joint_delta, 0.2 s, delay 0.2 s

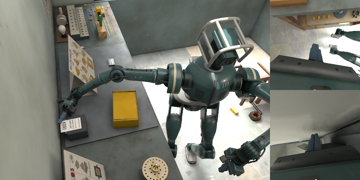R joints 24 95 -94 40 76 64 139, 298 -846 91, 97 -24 -11, -13 -10 -99, 0. L joints 112 17 -110 77 122 -70 -36, 523 16 125, 1 -26 -97, -100 -2 -1, 0. Torso joints 327. Base. Camera 969 -390 1148, -67 -3 -74, -7 100 2

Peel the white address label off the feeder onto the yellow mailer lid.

R501485477489563545473499 L500501500502500500500501 B500500500
